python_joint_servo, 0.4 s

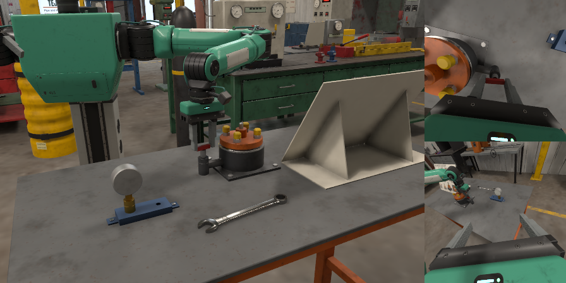R joints 68 48 -39 141 -103 73 34, 445 -82 336, 47 71 -53, 82 -58 -4, 110. L joints 84 77 -89 113 -93 85 61, 496 426 89, 2 -1 -100, 40 -91 2, 43. Torso joints 655. Base. Camera 1394 375 426, -94 8 -35, 9 100 -2
right.servo_j([1.181, 0.836, -0.683, 2.462, -1.801, 1.267, 0.587])
right.gripper.move(0.110)
left.servo_j([1.470, 1.336, -1.553, 1.980, -1.629, 1.484, 1.063])
left.gripper.move(0.043)
torso.move(0.655)
base.move(0.000, 0.000, 0.000)

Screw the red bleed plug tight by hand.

right.servo_j([1.181, 0.837, -0.683, 2.464, -1.803, 1.267, 0.588])
left.servo_j([1.487, 1.332, -1.574, 1.979, -1.627, 1.491, 0.147])
left.gripper.move(0.034)
